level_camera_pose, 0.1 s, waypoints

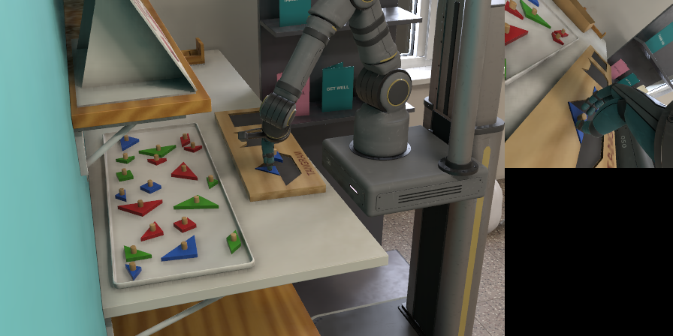R 20 695 1435, -1 100 7, -4 -7 100, 19, tips 12 24 104, 20 57 106, 5 56 105. Base. Camera 736, -1 44 90, 100 3 0
R505674609499600507496493600019t500500500i500500500m500500500 B500500500

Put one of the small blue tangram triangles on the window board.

R502668608499600506496493600023t500498500i500501500m500501500
